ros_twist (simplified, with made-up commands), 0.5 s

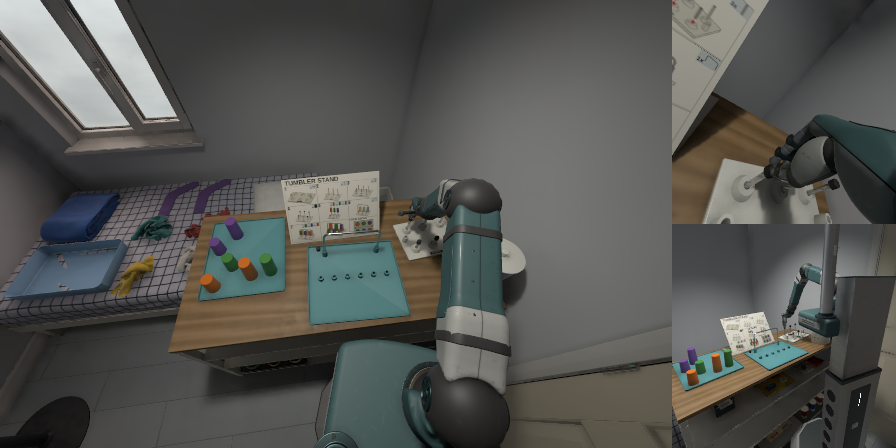R 745 -7 131, 9 0 -100, 100 -4 9, 0, tips 15 41 124, 24 50 125, 7 50 125. Base. Camera 13 188 959, 60 12 -79, 20 -98 0

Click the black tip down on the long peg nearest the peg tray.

twist: {linear: {x: 0.008, y: -0.015, z: 0.045}, angular: {x: 0.00, y: -0.01, z: -0.04}}
gripper: {position: 0.000}
thumb: {thumb_x: -0.001, thumb_y: 0.008, thumb_z: -0.001}
index: {index_x: -0.001, index_y: -0.007, index_z: -0.001}
middle: {middle_x: -0.002, middle_y: -0.006, middle_z: -0.002}
cmd_vel: {linear: {x: 0.000, y: 0.000}, angular: {z: 0.000}}
